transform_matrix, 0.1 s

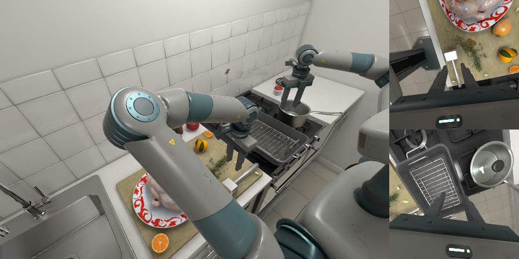R 520 -388 230, -1 0 -100, -37 -93 0, 56. L 403 64 194, 0 1 -100, 100 5 0, 42. Base. Camera 79 406 788, 66 -35 -67, -50 -86 -4
right matrix: 0.927 -0.375 -0.007 0.520 -0.375 -0.927 -0.002 -0.388 -0.006 0.004 -1.000 0.230; gripper: 0.056
left matrix: -0.049 0.999 0.003 0.403 0.999 0.049 0.011 0.064 0.011 0.003 -1.000 0.194; gripper: 0.042
base: 0.000 0.000 0.000

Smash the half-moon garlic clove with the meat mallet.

right matrix: 0.927 -0.375 -0.007 0.520 -0.375 -0.927 -0.002 -0.388 -0.006 0.004 -1.000 0.229
left matrix: -0.120 0.993 -0.005 0.394 0.991 0.120 0.052 0.074 0.052 0.001 -0.999 0.167; gripper: 0.070
